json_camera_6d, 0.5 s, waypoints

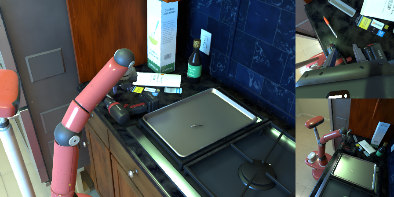R -113 -43 1355, -12 47 88, 94 -23 25, 50. Camera 1770, -1 -81 -59
{"arm": {"position": [-0.113, -0.043, 1.355], "rotation": [-0.322, -0.853, 0.410, 0.939, -0.232, 0.254], "gripper": 0.050}}

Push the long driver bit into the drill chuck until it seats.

{"arm": {"position": [-0.168, -0.067, 1.411], "rotation": [-0.598, -0.784, 0.165, 0.755, -0.482, 0.444], "gripper": 0.050}}
